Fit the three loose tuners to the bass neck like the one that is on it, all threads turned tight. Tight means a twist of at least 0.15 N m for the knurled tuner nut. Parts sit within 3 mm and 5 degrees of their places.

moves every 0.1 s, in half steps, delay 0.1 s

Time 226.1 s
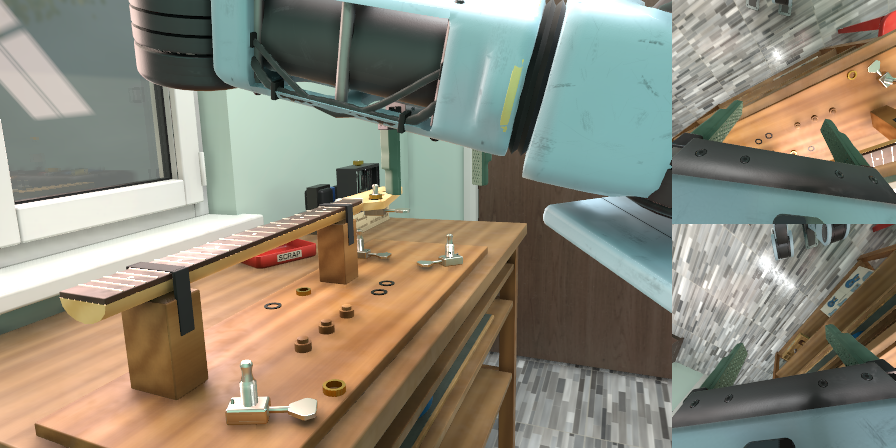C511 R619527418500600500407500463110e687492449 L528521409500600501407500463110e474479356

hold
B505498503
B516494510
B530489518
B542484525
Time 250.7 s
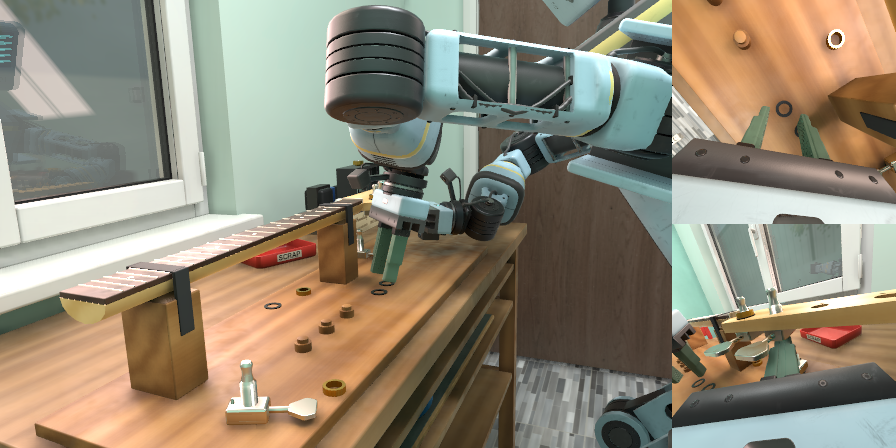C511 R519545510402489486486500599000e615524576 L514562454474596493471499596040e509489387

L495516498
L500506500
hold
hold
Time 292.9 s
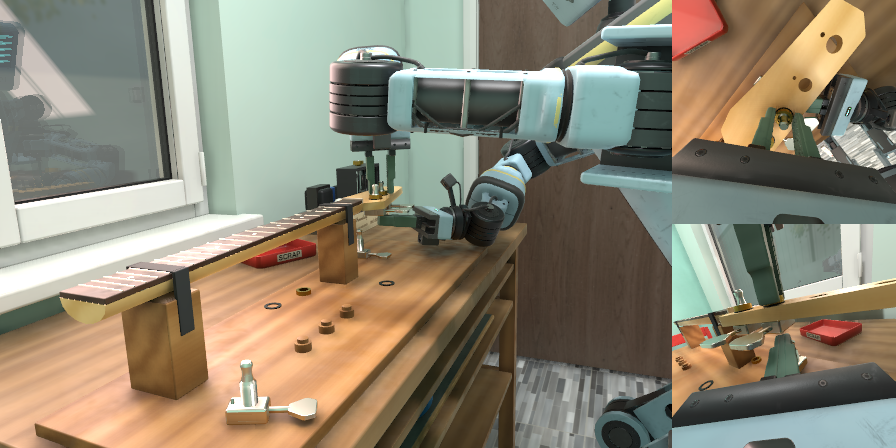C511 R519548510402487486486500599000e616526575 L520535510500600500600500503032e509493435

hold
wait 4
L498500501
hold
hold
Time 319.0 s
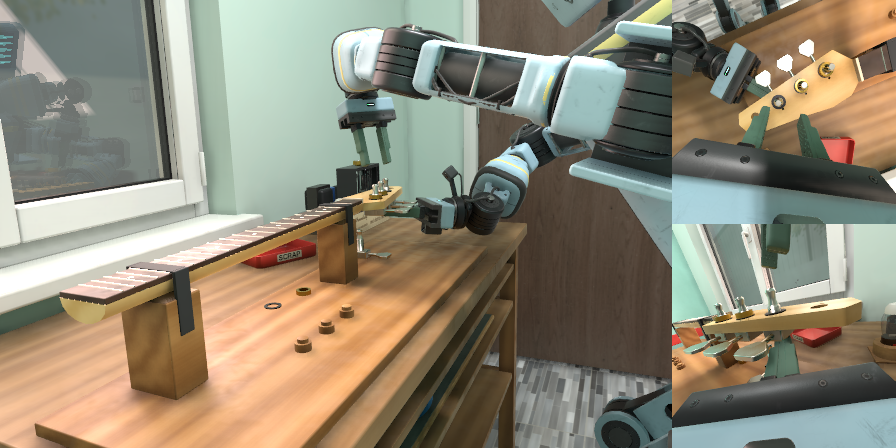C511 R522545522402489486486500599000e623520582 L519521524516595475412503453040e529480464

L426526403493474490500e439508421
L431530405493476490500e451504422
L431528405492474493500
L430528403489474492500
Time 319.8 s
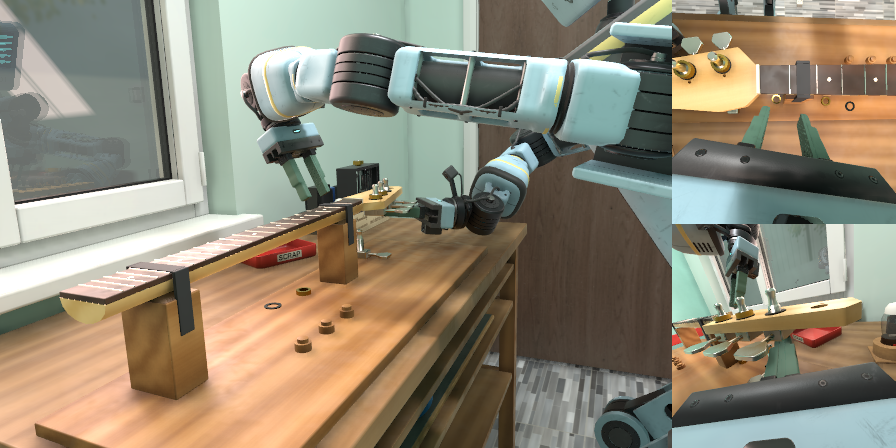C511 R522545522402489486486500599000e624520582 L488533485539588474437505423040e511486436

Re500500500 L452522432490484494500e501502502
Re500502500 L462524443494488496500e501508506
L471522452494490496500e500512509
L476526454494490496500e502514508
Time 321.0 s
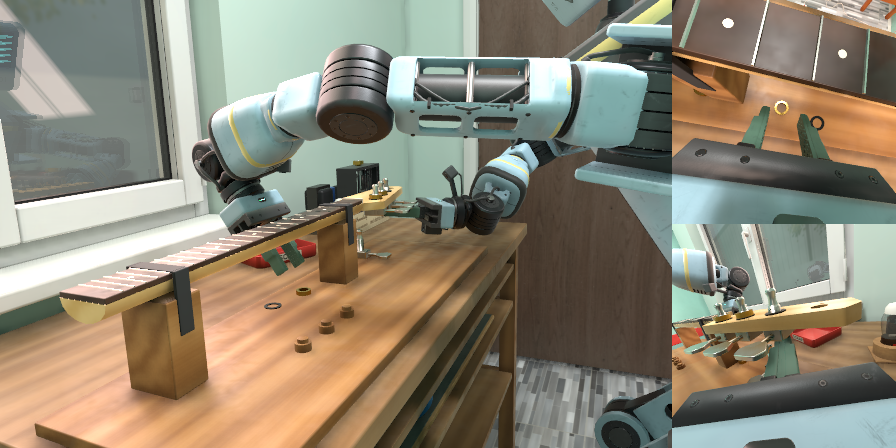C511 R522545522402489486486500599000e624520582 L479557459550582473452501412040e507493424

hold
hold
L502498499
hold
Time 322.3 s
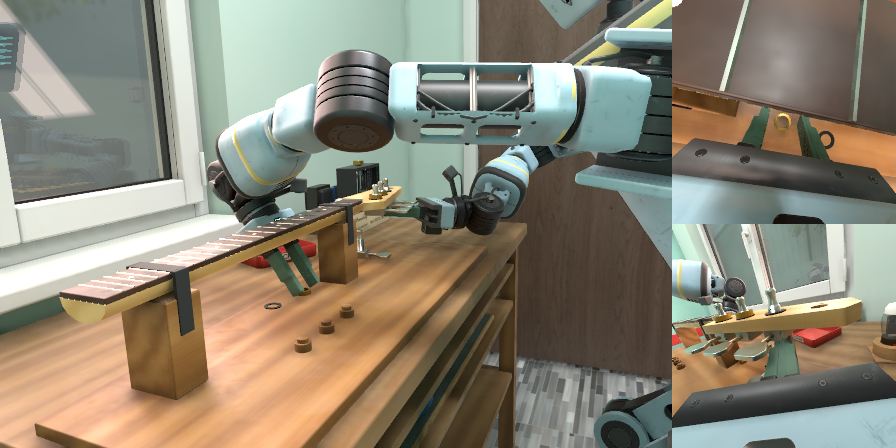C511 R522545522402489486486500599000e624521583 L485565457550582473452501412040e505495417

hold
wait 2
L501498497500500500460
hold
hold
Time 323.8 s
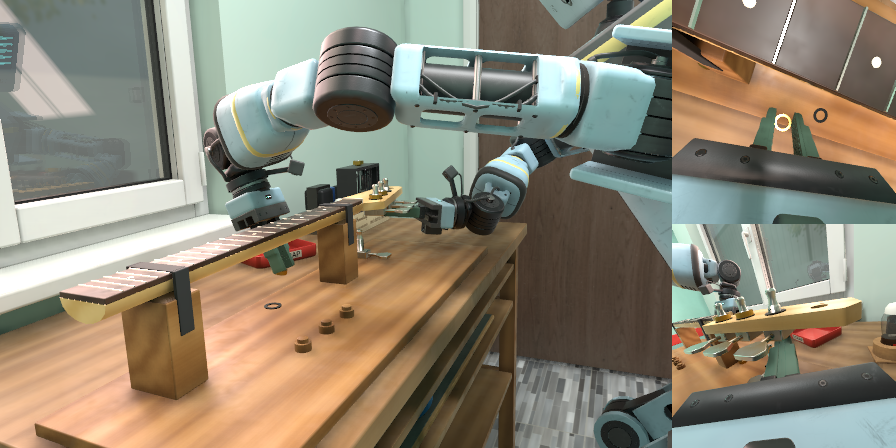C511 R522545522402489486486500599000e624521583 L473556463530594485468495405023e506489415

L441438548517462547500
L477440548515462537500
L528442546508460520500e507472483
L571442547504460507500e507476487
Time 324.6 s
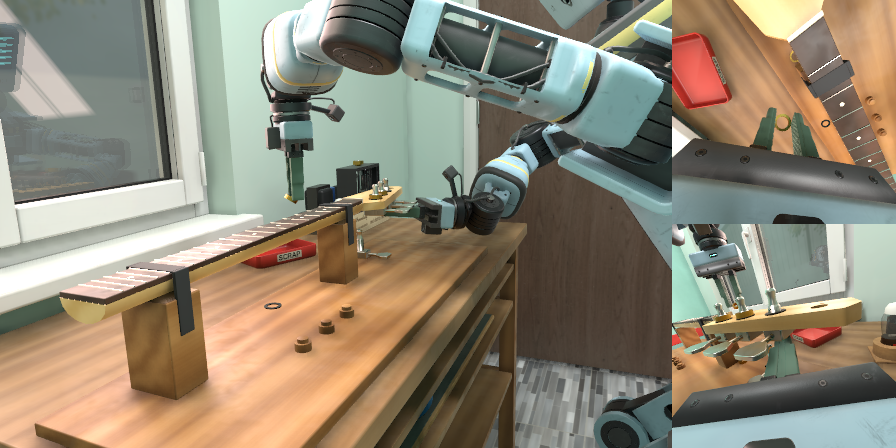C511 R522545522402489486486500599000e623521583 L483530484500600501528501404022e510473411

L595442546500460500500e514470527
L594444548502460499500e513476529
L586456550506460495500e507490528
L579472558514460488500e501504524
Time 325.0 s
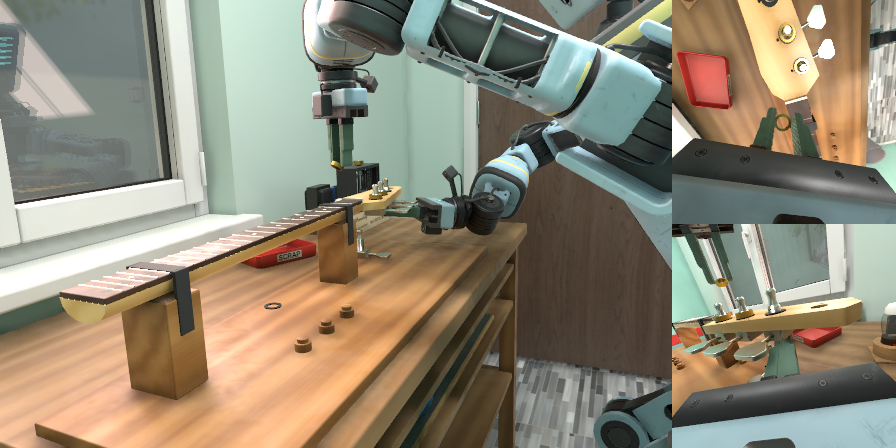C511 R522545522402489486486500599000e623521583 L504518494500600502556502417022e513467416

L569502573529460478500
L558528587544460468500
L554540592549462459500e478554491
L549540587548466458500e481550489
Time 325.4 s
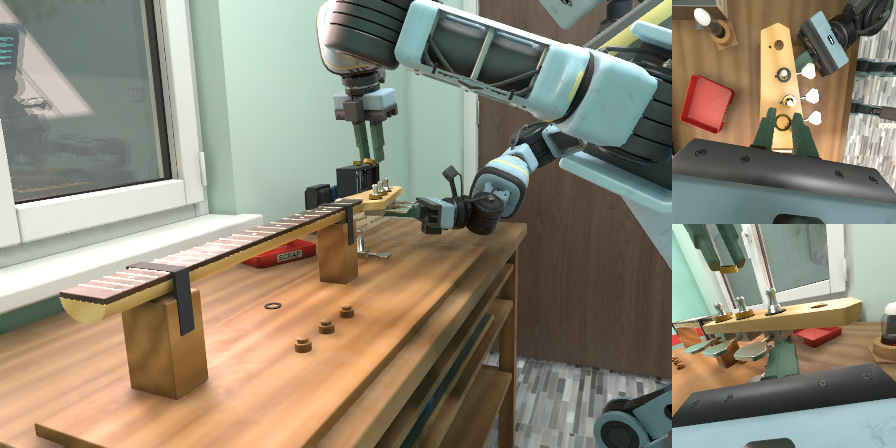C511 R522545522402489486486500599000e623521583 L518520511515595528578506438023e511471419

L533530564535476468500
L519518537522486482500
L508508516510492493500
hold
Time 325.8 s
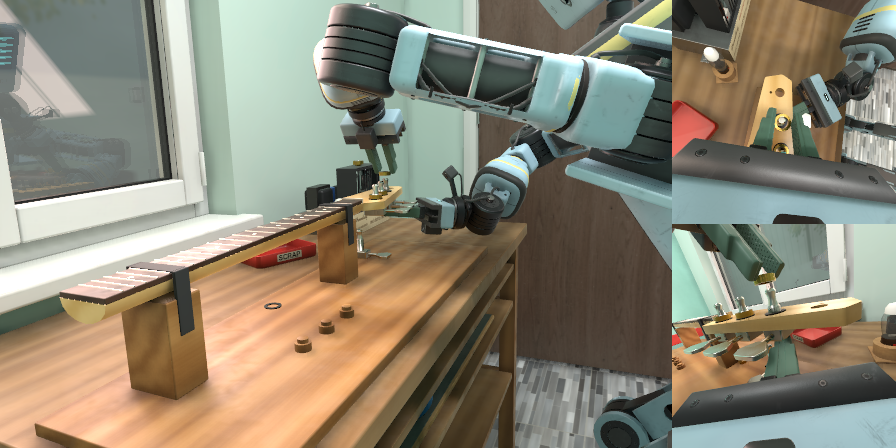C511 R522545522402489486486500599000e624521583 L525526523527582551588501452023e508480419

L500498500502500499500
hold
L502500499
hold
hold
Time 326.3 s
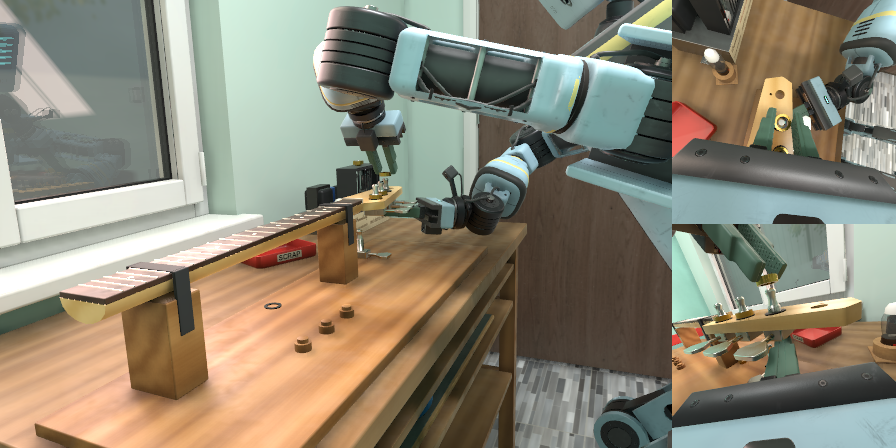C511 R522545522402489486486500599000e624521583 L525526524527581552588501453023e508481418

hold
L502508499
L502518499
L502524499
L502528499
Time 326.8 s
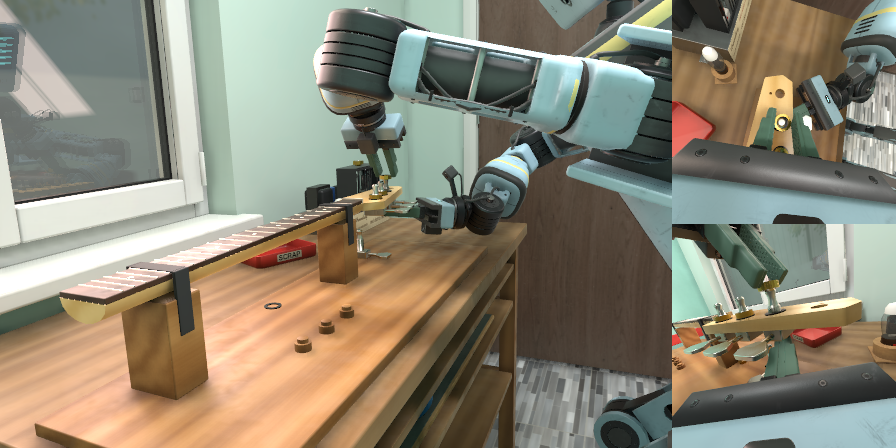C511 R522545522402489486486500599000e624521583 L525528524527581552588501453023e508482418

L502524499
L502516499
L502510499
hold
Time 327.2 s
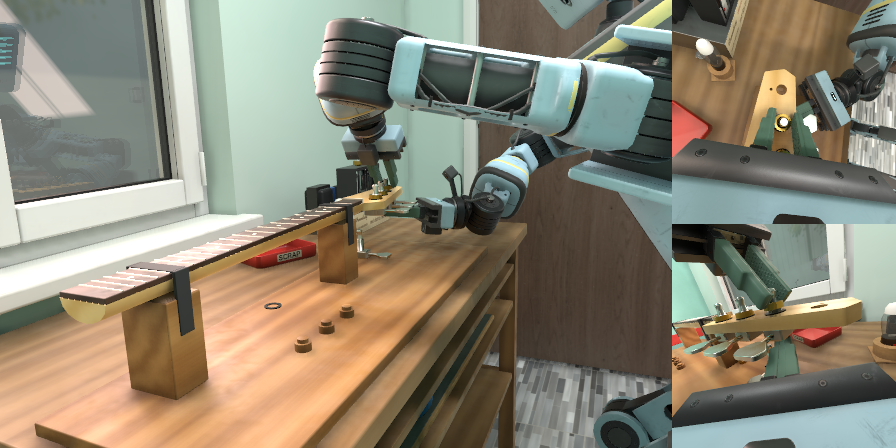C511 R522545522402489486486500599000e624521583 L525533524527581552588501453023e507484418

hold
L501506497480500510510
L500506496463500519509e524446560
L499502494450498525500
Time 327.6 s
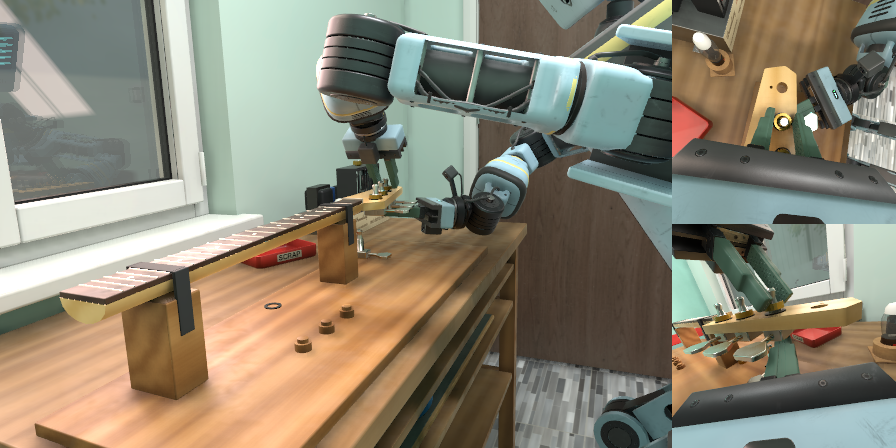C511 R522545522402489486486500599000e624521583 L525534523523587544588500453032e508483421

L498496492444498531500
L499498494447498529500
L500500496458498524500
L501500497477500512500
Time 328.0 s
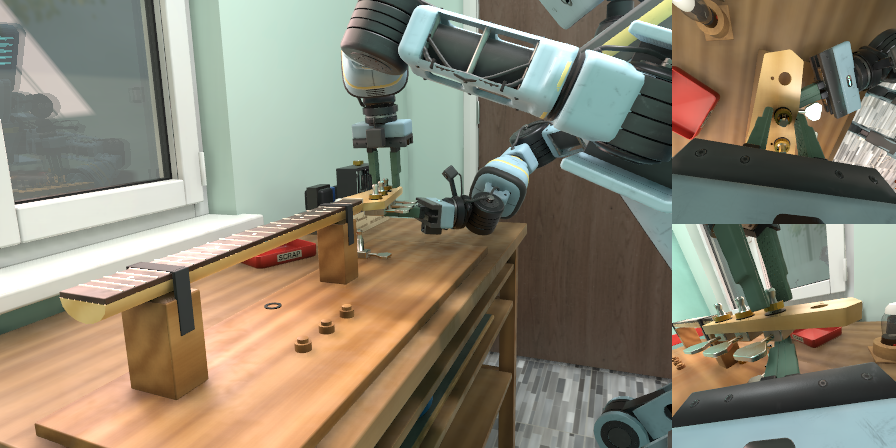C511 R522545522402489486486500599000e623521583 L524534522504600508589500454032e517471440

L501500497491500505500
hold
L502498499
hold
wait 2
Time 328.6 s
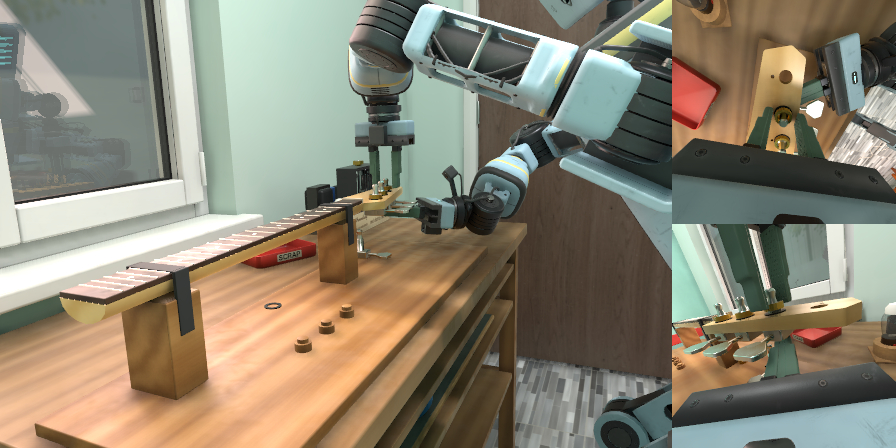C511 R522545522402489486486500599000e623521583 L524534522500600500589500454032e520470446

L502498499502522499468
L503500501502548499500e496506497
L500500500500574500500
L502500499500594500500
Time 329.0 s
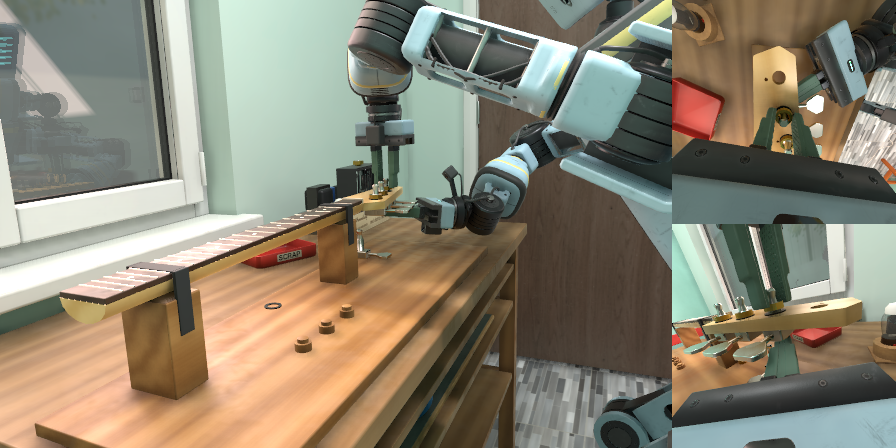C511 R522545522402489486486500599000e624521583 L524534522500600501575500434023e520470445

L502500499500602500500e493516499
L502502499501604502500
L502502499501604502500
L500502500500602500500e494516501
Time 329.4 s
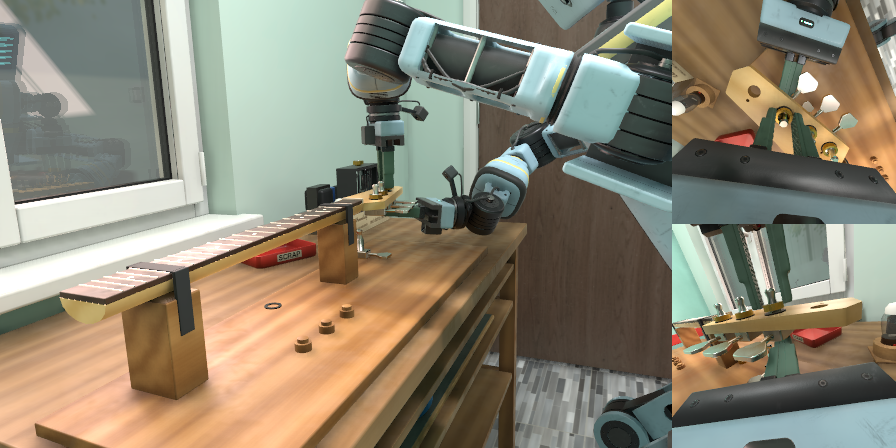C511 R522545522402489486486500599000e623521583 L524534522500600501508501400022e518474445

L501502502502604499500
L501502502502604499500
L501502502500604500500e496516500
L501502502502604499500
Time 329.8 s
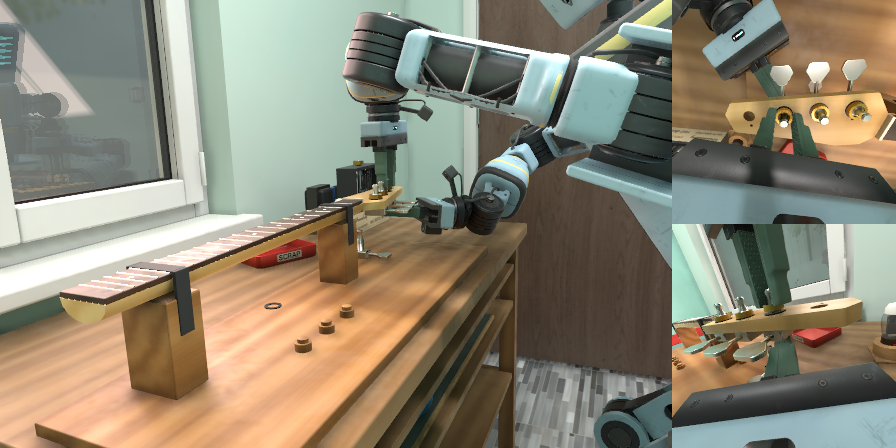C511 R522545522402489486486500599000e623521583 L524534522500600500435501424022e517478445

L501502502503604501500e496512500
L501502502503604501500
L501502502502604499500
L501502502500604500500e498510501
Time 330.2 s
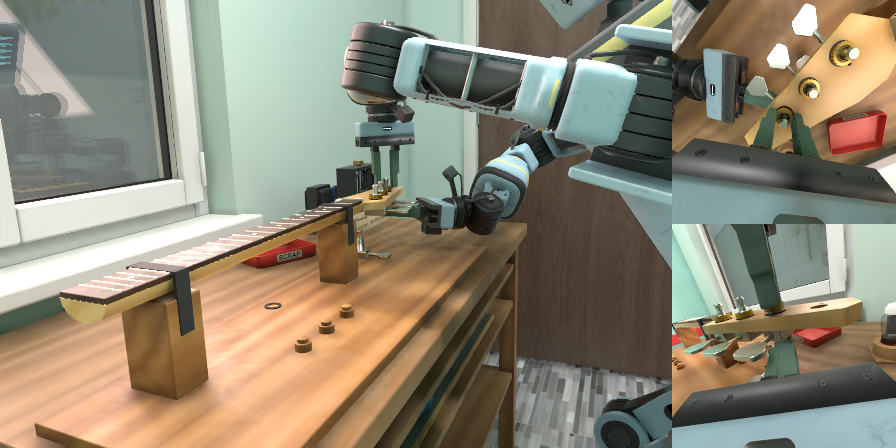C511 R522545522402489486486500599000e623521583 L524534522500600501400500493022e516481445

L502502504500604500500
L502502504502602499500
L502502504502604499500e498510501
L502502504502604499500
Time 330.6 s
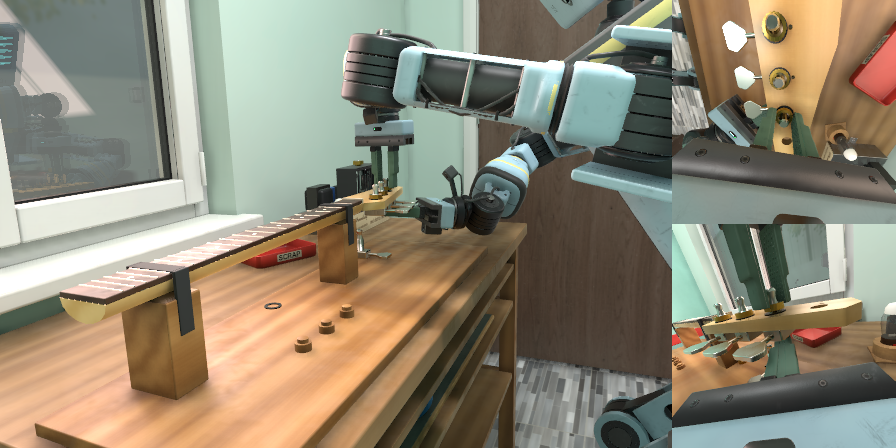C511 R522545522402489486486500599000e624521583 L524534522501600500424500566022e515484445

L504502503503604501500
L504502503503602501500e498508501
L504502503502604499500
L504502503502604499500
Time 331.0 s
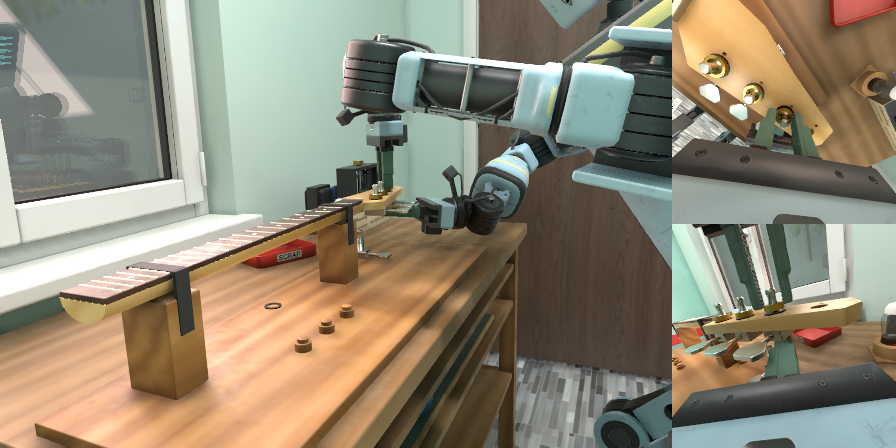C511 R522545522402489486486500599000e624521583 L524534522500600500493500600022e515485446

L504502503502606499500e499510503
L504502503503604501500
L504502503503602501500
L503502501502604499500e496508502
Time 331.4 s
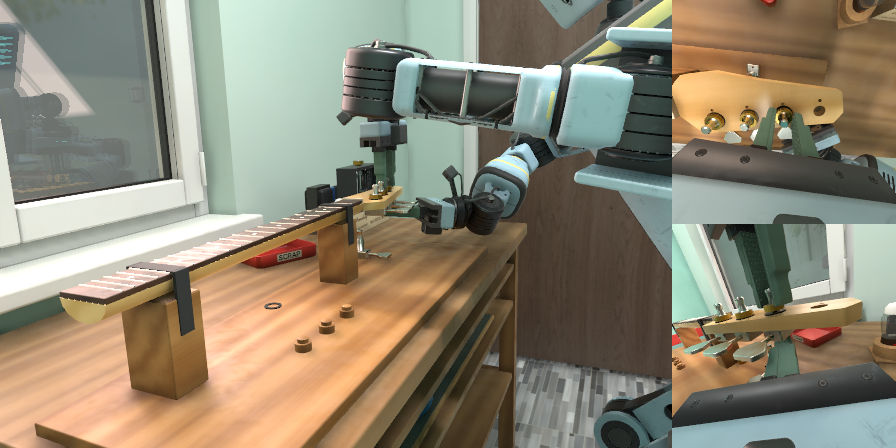C511 R522545522402489486486500599000e624521583 L524534522500600500566500575022e515488446

L503502501502604499500
L503502501502596499500
L503502501500560500500
hold
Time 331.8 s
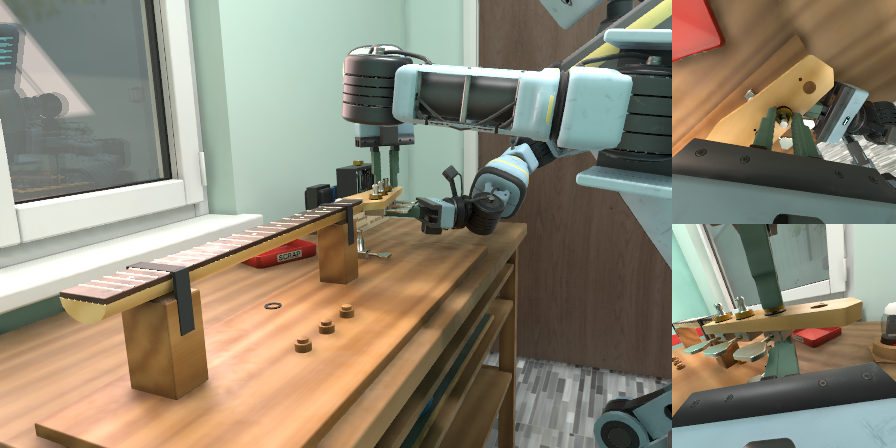C511 R522545522402489486486500599000e624521583 L524534522500600501599500512022e514490446

hold
L503502501502500499500
hold
hold
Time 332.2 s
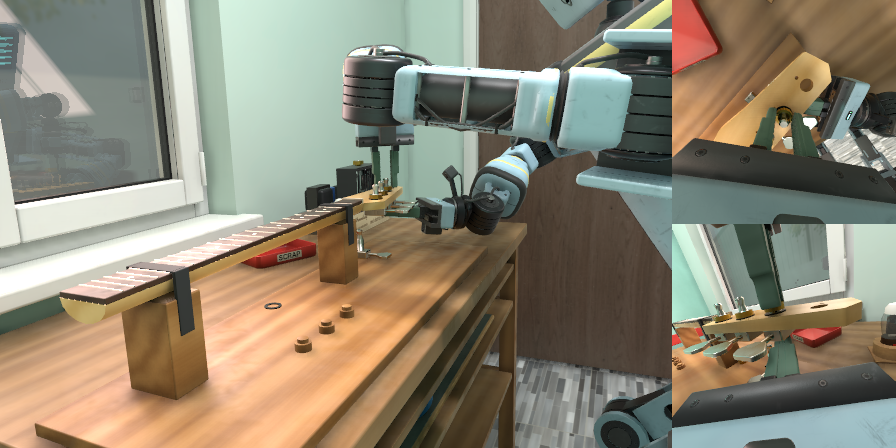C511 R522545522402489486486500599000e624521583 L524534522500600501600500508022e514490446

L502502499500476500510e500492500
L502502499499450498500
L502502499499422498500
L502498499500402500500e502492495
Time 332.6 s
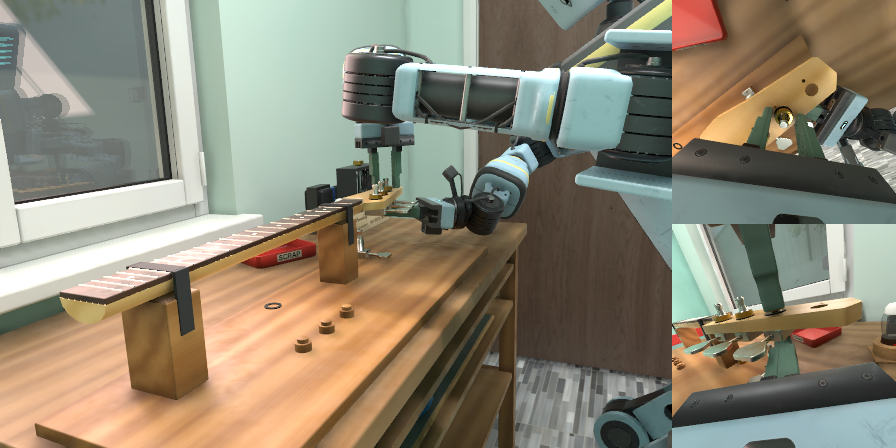C511 R522545522402489486486500599000e623521583 L524534522501600500594499533032e515489446

L502498499500396500500
L502498499500394500500
L502500499500392500500e501490497
L502500499500394500500
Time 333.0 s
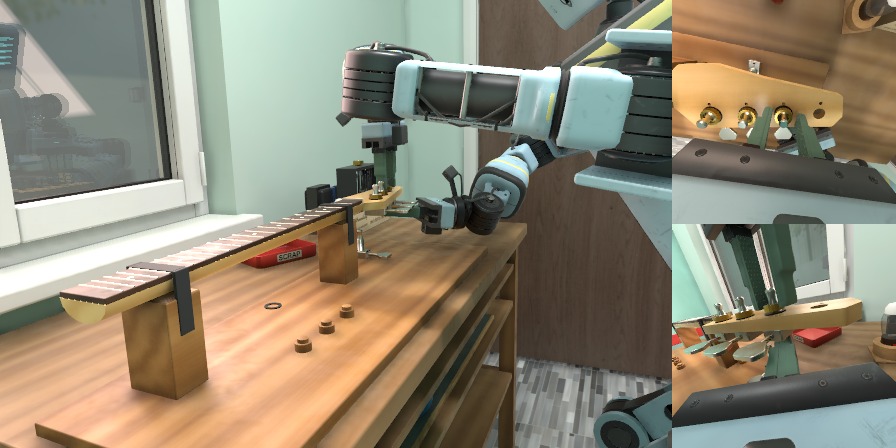C511 R522545522402489486486500599000e624521583 L524534522501600501542499591032e515488446

L502498499500394500500e502488499
L502500499500392500500
L500498500500390500500e503488501
L501500497499394498500
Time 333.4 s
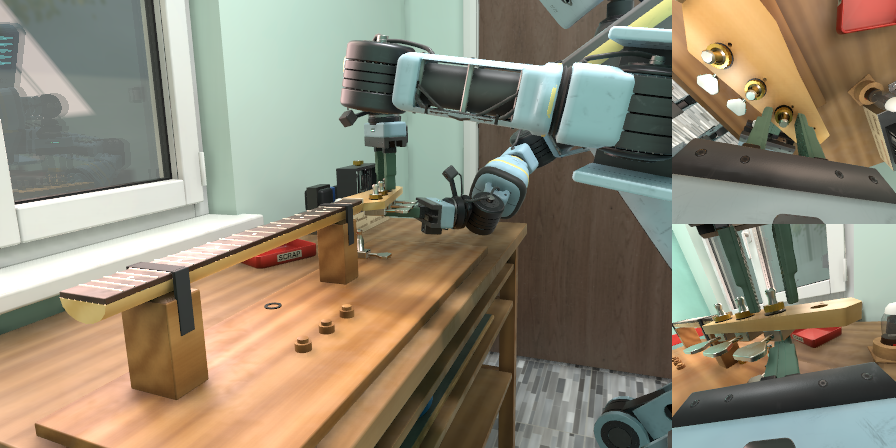C511 R522545522402489486486500599000e624521583 L524534522500600501462499593032e515486445

L502498499499394498500e503488501
L502498499500392500500
L502498499500392500500
L502500499499392498500e504486498
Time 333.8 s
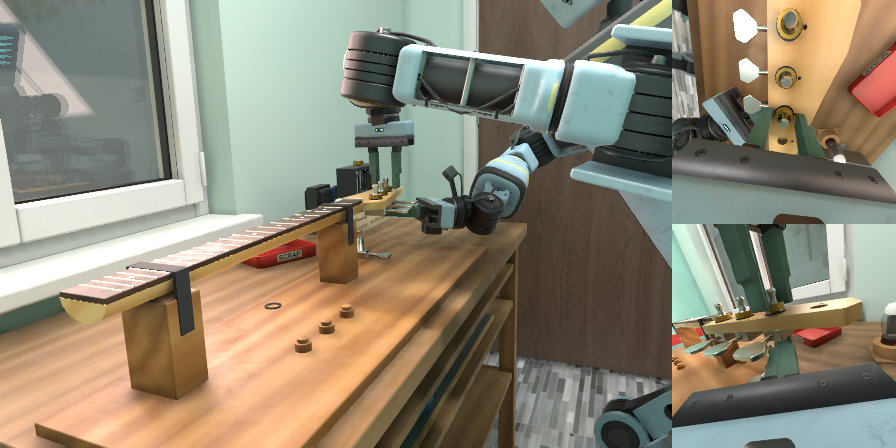C511 R522545522402489486486500599000e624520583 L524534522500600501407500536032e515483445

L502498499499392498500
L502500499498392501500
L502500499498392501500e505486502
L502500499500392500500
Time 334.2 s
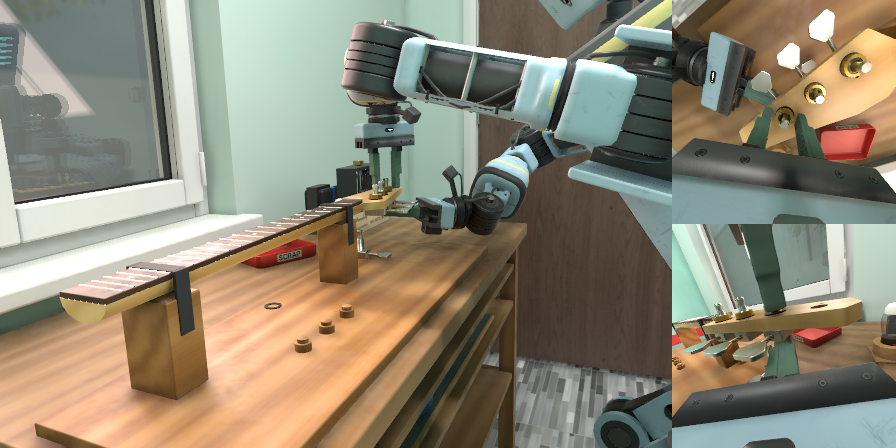C511 R522545522402489486486500599000e624521583 L524535522500600501410500457032e516481445

L502498499500394500500e504486500
L501498497500394500500
L502498499500392500500e506480499
L500500500500392500500
